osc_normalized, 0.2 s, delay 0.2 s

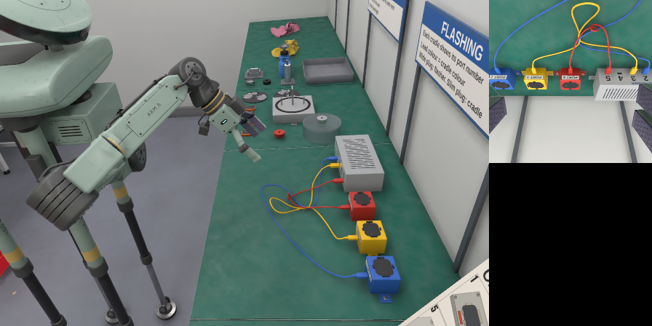R 617 -69 1039, 61 -2 -79, 3 100 0, 120. Base. Camera 653 -841 1525, -8 82 -57, 99 4 -9

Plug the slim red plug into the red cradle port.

done
